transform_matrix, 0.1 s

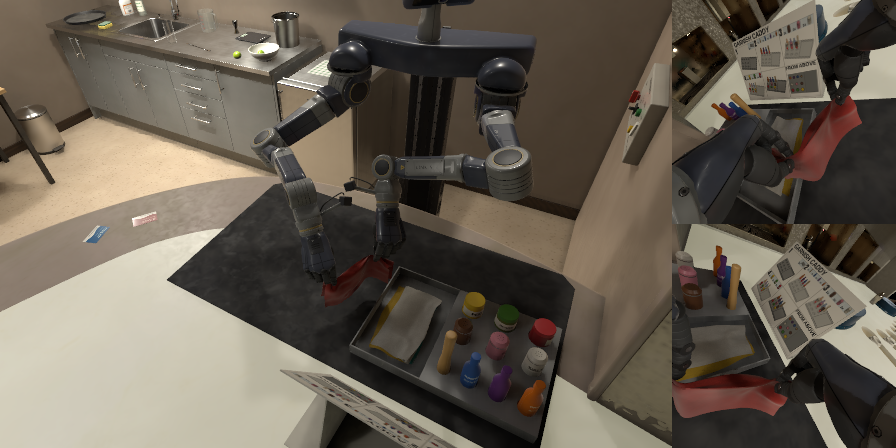R 572 -71 165, -8 15 -99, 84 54 2, 0, tips 14 40 125, 17 52 126, 6 45 62, -10 43 56, -22 42 51. L 454 10 166, 10 -13 -99, -86 -52 -2, 0, tips 16 -38 123, 21 -51 125, 6 -45 63, -10 -43 56, -22 -42 51. Base. Camera 1199 239 989, -67 -31 -67, -39 92 -4
right matrix: -0.540 0.839 -0.075 0.572 0.825 0.544 0.150 -0.071 0.167 0.019 -0.986 0.165; gripper: 0.000; thumb: 0.014 0.040 0.125; index: 0.017 0.052 0.126; middle: 0.006 0.045 0.062; ring: -0.010 0.043 0.056; little: -0.022 0.042 0.051
left matrix: 0.509 -0.855 0.101 0.454 -0.845 -0.518 -0.130 0.010 0.163 -0.019 -0.986 0.166; gripper: 0.000; thumb: 0.016 -0.038 0.123; index: 0.021 -0.051 0.125; middle: 0.006 -0.045 0.063; ring: -0.010 -0.043 0.056; little: -0.022 -0.042 0.051
base: 0.000 0.000 0.000

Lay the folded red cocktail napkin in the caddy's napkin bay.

right matrix: -0.592 0.803 -0.064 0.575 0.793 0.595 0.129 -0.067 0.142 0.026 -0.990 0.161; thumb: 0.017 0.063 0.117; index: 0.021 0.031 0.117
left matrix: 0.569 -0.817 0.094 0.449 -0.811 -0.576 -0.100 0.001 0.136 -0.019 -0.991 0.161; thumb: 0.017 -0.054 0.117; index: 0.019 -0.036 0.117; little: -0.021 -0.042 0.051
